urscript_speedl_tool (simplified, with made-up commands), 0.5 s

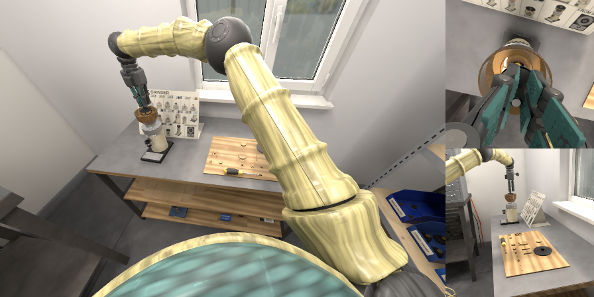R -388 350 685, 0 100 0, 98 0 -18, 13. Camera 666, 0 70 71, 100 0 0

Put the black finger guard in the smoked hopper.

speedl(in_tool([0.001, -0.003, 0.081, 0.00, 0.00, 0.00]), a=5)
rq_move(234)
